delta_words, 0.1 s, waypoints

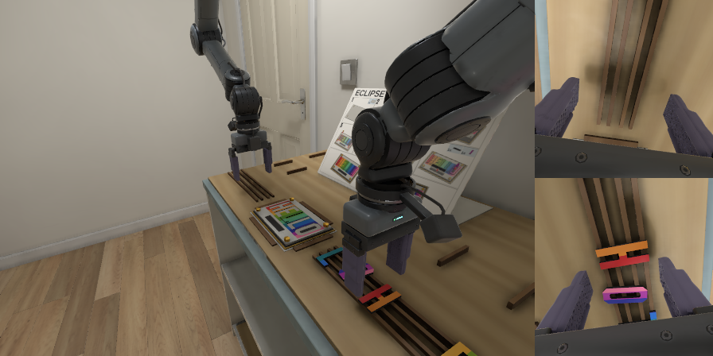R 139 290 301, 0 100 0, -90 0 -43, 74. L -66 276 726, 0 100 0, 90 0 43, 94. Base. Camera 348, -3 38 92, 100 8 0

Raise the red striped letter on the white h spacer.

R right 8 down 5 near 20 cw 1 L right 0 tipaway 0 B500500500
